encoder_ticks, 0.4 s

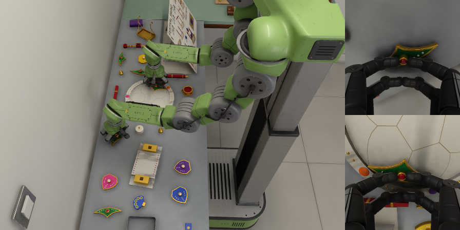R joints 9 -16 29 75 141 107 136, 404 -275 17, -2 -9 -100, 100 2 -2, 10, tips 18 -13 130, 18 13 130, -18 6 128, -18 -6 128. L joints -16 20 12 47 30 -78 -100, 578 21 12, 18 -18 -97, 71 70 0, 10, tips 18 14 130, 18 -12 130, -18 -6 128, -18 6 128. Torso joints 825. Base. Camera 286 797 1269, 2 -58 -82, -100 -3 0
2155,1868,2375,2905,3648,3264,3593,10,18,-13,130,18,13,130,-18,6,128,-18,-6,128,1864,2274,2184,2586,2388,1164,913,10,18,14,130,18,-12,130,-18,-6,128,-18,6,128,825,0,0,2048

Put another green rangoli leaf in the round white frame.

2172,1850,2407,2933,3616,3329,3598,0,18,-9,128,18,4,126,-18,2,126,-18,-3,126,1830,2208,2263,2659,2386,1070,1098,0,18,9,128,18,-3,126,-18,-4,126,-18,4,126,825,0,0,2048
